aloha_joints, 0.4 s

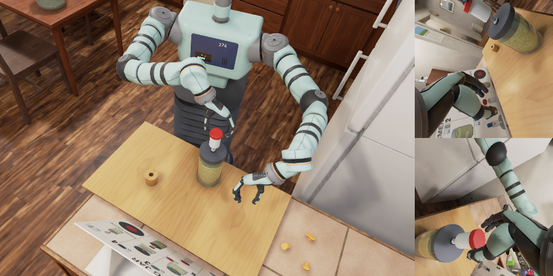R joints 89 22 -46 82 106 -90 6, 485 108 1199, 27 1 -96, 0 100 1, 53, tips 13 6 105, 17 72 106, 3 72 106. L joints 80 53 -58 53 137 -81 -59, 649 249 1117, 37 2 -93, -5 100 0, 33, tips 13 -16 105, 18 -62 105, 3 -62 105. Torso joints 318. Base. Camera 1126 164 1930, -63 -8 -77, -24 97 10
[1.391, 0.917, -1.009, 0.927, 2.386, -1.409, -1.032, 0.40, 0.013, -0.016, 0.105, 0.018, -0.062, 0.105, 0.003, -0.062, 0.105, 1.549, 0.383, -0.801, 1.435, 1.856, -1.570, 0.099, 0.66, 0.013, 0.006, 0.105, 0.017, 0.072, 0.106, 0.003, 0.072, 0.106, 0.318, 0.000, 0.000, 0.000]

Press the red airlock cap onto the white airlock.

[1.392, 0.916, -1.010, 0.928, 2.384, -1.407, -1.030, 0.41, 0.013, -0.016, 0.104, 0.018, -0.063, 0.105, 0.003, -0.062, 0.105, 1.557, 0.509, -0.772, 1.541, 1.938, -1.622, 0.156, 0.65, 0.013, 0.007, 0.105, 0.017, 0.072, 0.106, 0.003, 0.073, 0.106, 0.318, 0.000, 0.000, 0.000]
